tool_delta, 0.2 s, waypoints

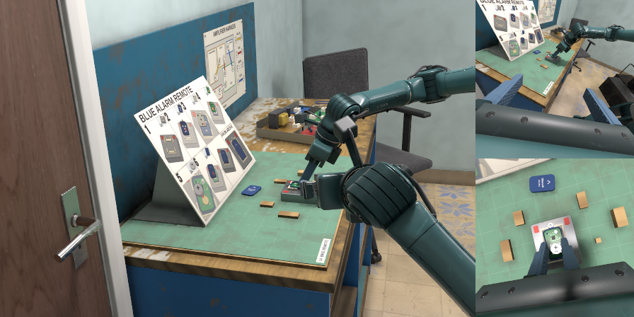R 141 518 1196, -42 89 15, 34 0 94, 23. L 146 329 732, -2 34 94, 100 -2 3, 110. Base. Camera 578, -2 35 93, 100 6 0

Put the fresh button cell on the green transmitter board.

R500500500500500500502 B500500500
